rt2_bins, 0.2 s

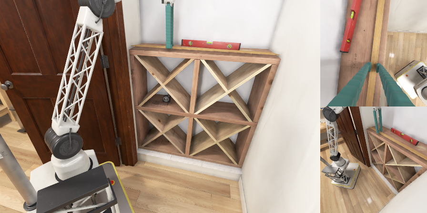R 314 -823 1197, 10 -9 -99, -69 71 -14, 26. Camera -794 -103 1447, 74 -43 -51, -50 -87 0

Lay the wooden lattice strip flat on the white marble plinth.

0 109 147 128 120 121 124 232
